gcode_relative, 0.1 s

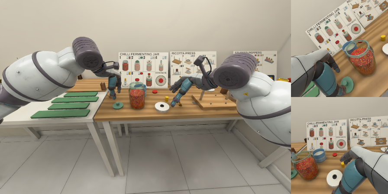R 714 -10 124, -2 57 -82, 100 4 0, 119, tips 21 -14 152, 30 130 154, 6 130 155. L 693 301 105, 0 0 -100, -99 -12 0, 29, tips 21 -24 153, 22 -92 155, 8 -54 93. Camera 267 22 380, 82 21 -53, 25 -97 0

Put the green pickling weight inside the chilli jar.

T1 G91 G1 X0.0 Y-0.1 Z0.0
T2 G91 G1 X2.3 Y2.5 Z-11.4 A0.0 B0.0 C0.0 S29.2
